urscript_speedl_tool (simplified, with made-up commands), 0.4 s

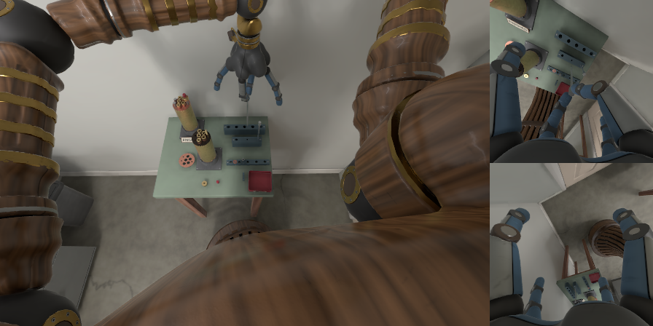R 666 402 283, 0 100 0, -93 0 -37, 195, tips 0 -110 179, 109 0 179, 0 109 179, -109 0 179. L 9 488 500, 0 100 0, 30 0 95, 6, tips 0 13 178, 116 0 177, -1 -13 178, -116 0 177. Base. Camera 829, 0 91 43, 100 0 0

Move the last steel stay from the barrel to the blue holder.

right: speedl(in_tool([0.000, 0.000, 0.000, 0.00, 0.00, 0.00]), a=5)
right: rq_move(0)
right: set_thumb([0.000, 0.000, 0.000])
right: set_index([0.000, 0.000, 0.000])
right: set_middle([0.000, 0.000, 0.000])
right: set_ring([0.000, 0.000, 0.000])
left: speedl(in_tool([0.000, 0.001, 0.186, 0.02, 0.00, 0.03]), a=5)
left: rq_move(255)
left: set_thumb([0.000, 0.000, 0.000])
left: set_index([0.000, 0.000, 0.000])
left: set_middle([0.000, 0.000, 0.000])
left: set_ring([0.000, 0.000, 0.000])
set_base([0.000, 0.000, 0.000])
